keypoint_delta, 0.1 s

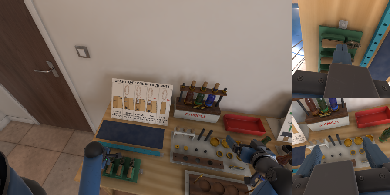R 399 563 277, 15 57 81, 98 0 -18, 94. L -214 818 280, 2 99 13, 17 -13 98, 0. Base. Camera 895, 0 73 68, 100 0 0

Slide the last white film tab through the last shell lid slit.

R500503500 L500503500
